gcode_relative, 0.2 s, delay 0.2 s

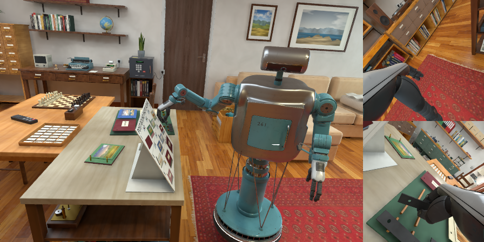R 79 -622 865, 0 0 -100, 40 -92 0, 0, tips 15 45 122, 22 52 124, 4 52 124. L 368 195 760, -17 0 -99, -99 0 17, 96, tips 15 12 123, 21 -106 124, 4 -106 125. Base. Camera 1370 -193 1388, -91 -22 -36, -26 97 6

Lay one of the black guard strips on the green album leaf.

T1 G91 G1 X0.5 Y2.7 Z-4.8 A0.0 B0.0 C-2.5 S0.0
